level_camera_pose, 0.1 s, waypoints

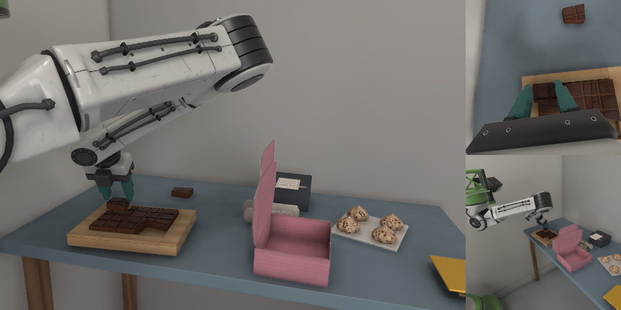R -266 328 832, 3 87 50, 100 0 -6, 46. Camera 402, 1 26 97, 100 -3 0
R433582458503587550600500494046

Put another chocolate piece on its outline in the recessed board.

R434583457504587550600499493040
